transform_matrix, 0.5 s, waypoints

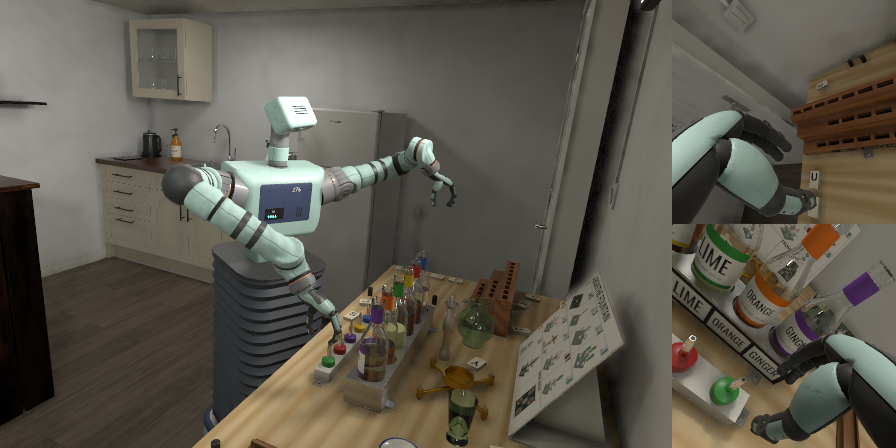R 553 -142 936, 0 0 -100, 90 43 0, 47, tips 13 10 104, 18 69 105, 3 69 106. L 328 479 1161, 0 0 -100, -37 -93 0, 44, tips 13 -11 105, 18 -68 105, 3 -68 106. Base. Camera 1314 -672 1448, -79 57 -25, 57 82 6
right matrix: -0.427 0.904 -0.003 0.553 0.904 0.427 0.001 -0.142 0.003 -0.002 -1.000 0.936; gripper: 0.047; thumb: 0.013 0.010 0.104; index: 0.018 0.069 0.105; middle: 0.003 0.069 0.106
left matrix: 0.930 -0.368 -0.002 0.328 -0.368 -0.930 0.004 0.479 -0.003 -0.003 -1.000 1.161; gripper: 0.044; thumb: 0.013 -0.011 0.105; index: 0.018 -0.068 0.105; middle: 0.003 -0.068 0.106
base: 0.000 0.000 0.000

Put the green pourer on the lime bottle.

right matrix: -0.502 0.865 -0.001 0.554 0.865 0.502 -0.002 -0.103 -0.001 -0.002 -1.000 0.923; thumb: 0.012 0.011 0.104
left matrix: 0.930 -0.368 -0.001 0.328 -0.368 -0.930 0.004 0.478 -0.003 -0.003 -1.000 1.161; gripper: 0.045
